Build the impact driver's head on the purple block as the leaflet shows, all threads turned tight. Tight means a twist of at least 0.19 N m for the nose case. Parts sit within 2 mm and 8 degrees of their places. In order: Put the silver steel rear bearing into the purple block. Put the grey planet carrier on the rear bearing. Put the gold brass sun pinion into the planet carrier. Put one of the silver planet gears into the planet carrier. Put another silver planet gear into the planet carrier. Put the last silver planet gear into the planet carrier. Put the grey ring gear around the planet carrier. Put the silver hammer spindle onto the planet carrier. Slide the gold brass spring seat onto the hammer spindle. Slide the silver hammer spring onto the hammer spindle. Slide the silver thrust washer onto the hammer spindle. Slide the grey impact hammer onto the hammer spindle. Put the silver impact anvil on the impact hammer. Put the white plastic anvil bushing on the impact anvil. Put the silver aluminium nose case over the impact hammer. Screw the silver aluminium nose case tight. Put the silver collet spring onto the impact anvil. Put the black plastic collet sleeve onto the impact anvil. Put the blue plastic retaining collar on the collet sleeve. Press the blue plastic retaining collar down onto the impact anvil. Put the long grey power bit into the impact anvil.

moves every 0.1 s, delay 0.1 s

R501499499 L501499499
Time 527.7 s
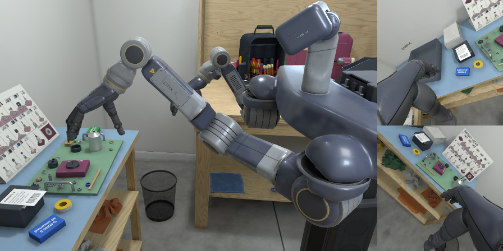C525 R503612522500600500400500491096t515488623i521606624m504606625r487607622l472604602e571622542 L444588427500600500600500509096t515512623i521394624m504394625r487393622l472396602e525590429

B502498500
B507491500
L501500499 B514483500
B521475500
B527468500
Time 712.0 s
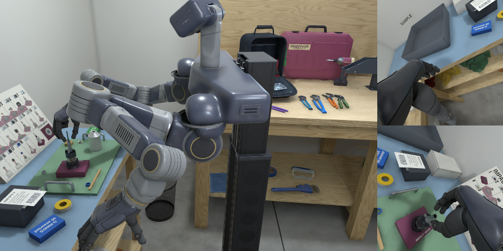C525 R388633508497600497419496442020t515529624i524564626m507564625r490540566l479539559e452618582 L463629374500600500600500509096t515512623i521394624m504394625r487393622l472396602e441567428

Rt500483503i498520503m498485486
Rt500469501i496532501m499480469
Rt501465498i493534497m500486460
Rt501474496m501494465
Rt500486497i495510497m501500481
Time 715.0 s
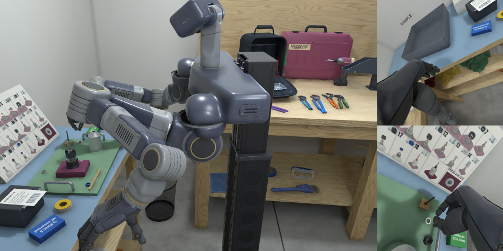C525 R375652567500600499403500523000t515536623i516556624m506543573r490540565l479539559e469624592 L463629375500600500600500509096t515512623i521394624m504394625r487393622l472396602e441567428

R500515504
R501512502
hold
R501501500
hold
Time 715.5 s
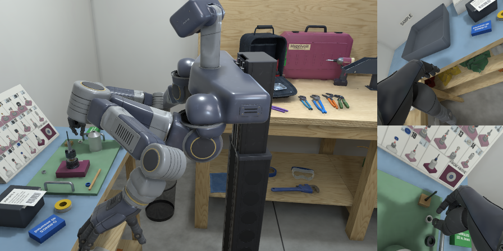C525 R374659569500600500403500525004t515533625i516560625m506544574r490540566l479539560e471628591 L463629375500600500600500509096t515512623i521394624m504394625r487393622l472396602e441567428

R501499499
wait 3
R501498499
hold
R501499499
hold
hold
R501505500
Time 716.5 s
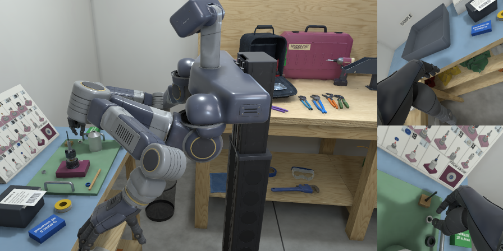C525 R374659569500600500403500525004t515533625i516560625m506544574r490540566l479539560e471628591 L463629375500600500600500509096t515512623i521394624m504394625r487393622l472396602e441567428

R502510500500501500500
R502512500e503504499
R501512500500500501500e503503499
R501512500
R501510499
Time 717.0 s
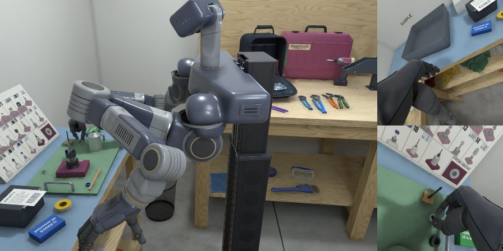C525 R374665569500600500403500526004t515533625i516560625m506544574r490540566l479539560e472630590 L463629375500600500600500509096t515512623i521394624m504394625r487393622l472396602e441567428

R501506499
R501503500
R501502500
hold
hold
hold
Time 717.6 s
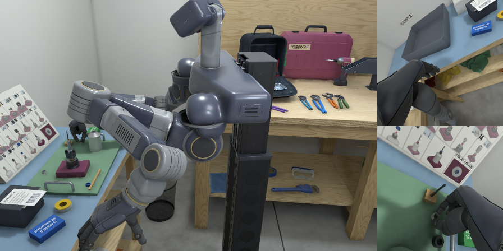C525 R374667569499600500403499526005t515532625i516560625m506544574r490540566l479539560e473632589 L463629374500600500600500509096t515512623i521394624m504394625r487393622l472396602e441567428

Rt500501499
R499501500
R496501501
R493500503
R492500504
R491500504t500503499i500496499l500500499
R491500503t500507498i501493498m500500497r500500498l500500498
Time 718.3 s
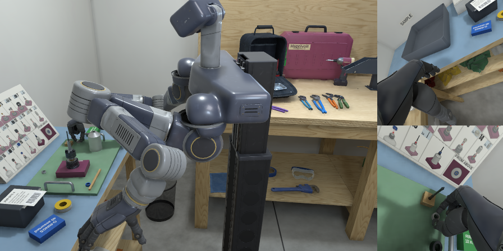C525 R371667570500600500403500526005t515532624i515561625m506544574r490540566l479539560e471631589 L463629374500600500600500509096t515512623i521394624m504394625r487393622l472396602e441567428

R493500502r500500497l500500497
R495500502t501506499m500500497
Rm500500497r500500497l501501498
R501500500t501503499i501497499m500500497r500500497l501501498
R501498500t501504499i501497499m500500497l501501498
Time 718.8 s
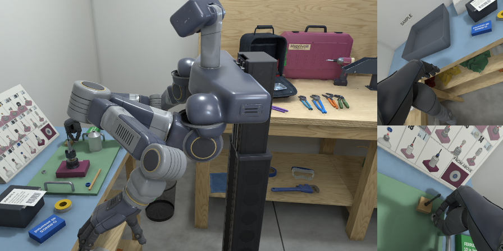C525 R368667571499600500403499526000t515538623i516554624m506544571r490540563l479539557e468629588 L463629374500600500600500509096t515512623i521394624m504394625r487393622l472396602e441567428

R501496500t500503499i500497499m500500497r500500497l500500498
R501493499t500501500i500499500m500500497l500500498
R501490499t500499500i499501500m500500497r500501498
R501488500t500498501i500502501m500500499l500501499
R501488500i499503501m500500501r500501500l500500501
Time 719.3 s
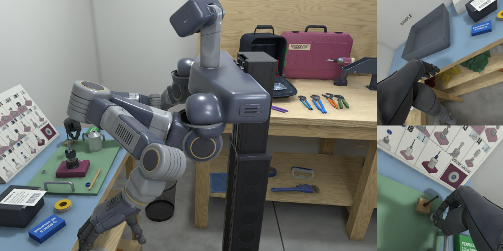C525 R368665571500600500403500526000t515538623i517554624m506544566r490540559l479540554e467629588 L463629375500600500600500509096t515512623i521394624m504394625r487393622l472396602e441567428

R501492499t500496502i499506502m500499508r500499507l500499506
R501497499t500497501
Rm500500506
Ri500501500
hold
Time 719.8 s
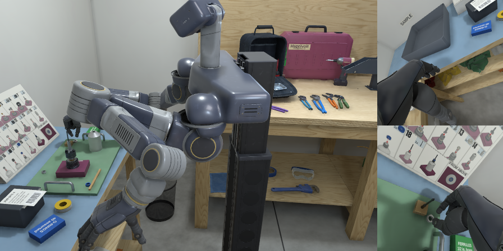C525 R368662571500600500403500526003t515534624i516561626m506543574r490540566l479539559e467627589 L463629375500600500600500509096t515512623i521394624m504394625r487393622l472396602e441567428

hold
Rt500498500i500502500
Rt500489502i499513502
Rt500476502i499528502
Rt500463500i499536499
Rt500468498i500531497
Ri501519496
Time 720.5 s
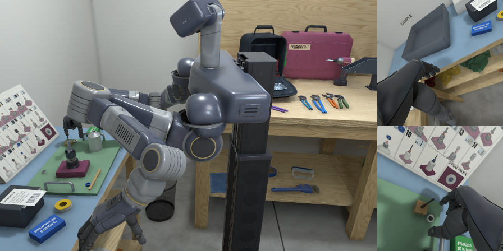C525 R368662571500600500403500526048t515505627i514592627m506544574r490540566l479539559e467627589 L463629375500600500600500509096t515512623i521394624m504394625r487393622l472396602e441567428

Rt500488497
hold
hold
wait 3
R501498500t500509502i500491502
R501497500t500516501i499483498
